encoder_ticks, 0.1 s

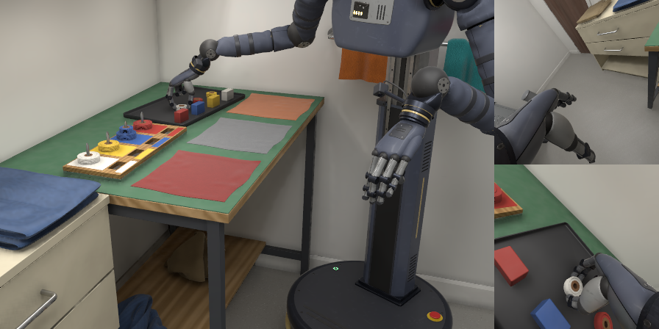R joints -43 33 50 91 40 -46 19, 194 -699 21, 0 0 -100, 59 -81 0, 32, tips 15 22 124, 24 68 126, 6 69 125, -10 40 59, -21 39 54. L joints -3 29 -2 124 21 -81 17, 454 287 114, 0 0 -100, -100 0 0, 96, tips 15 12 123, 21 -106 124, 4 -106 125, -13 -107 122, -28 -104 102. Torso joints 776. Base. Camera 1400 845 596, -65 -66 -38, -71 70 0
1558,2420,2611,3078,2506,1520,2267,32,15,22,124,24,68,126,6,69,125,-10,40,59,-21,39,54,2016,2381,2031,3462,2290,1129,2245,96,15,12,123,21,-106,124,4,-106,125,-13,-107,122,-28,-104,102,776,0,0,2048

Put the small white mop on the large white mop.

1540,2424,2634,3108,2515,1494,2275,17,17,43,119,22,55,123,6,59,122,-10,41,57,-21,40,53,2015,2381,2031,3462,2290,1129,2245,96,15,12,123,21,-106,124,4,-106,125,-13,-107,122,-28,-104,102,776,0,0,2048
